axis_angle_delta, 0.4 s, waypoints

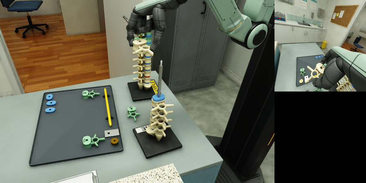R 543 10 390, 28 22 -94, 70 -72 4, 34, tips 20 19 149, 19 91 150, 8 54 76, -14 51 68. Base. Camera 766 610 686, -26 -75 -60, -95 32 0

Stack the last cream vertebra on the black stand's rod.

position: -6.7 2.6 0.0; rotation: 0.00 0.06 -1.00 10.9; gripper: 1.9; thumb: 0.3 1.7 -0.2; index: 0.2 -1.5 -0.2; middle: 0.0 0.0 0.1; ring: 0.0 0.1 -0.1
base: 0.0 0.0 0.0
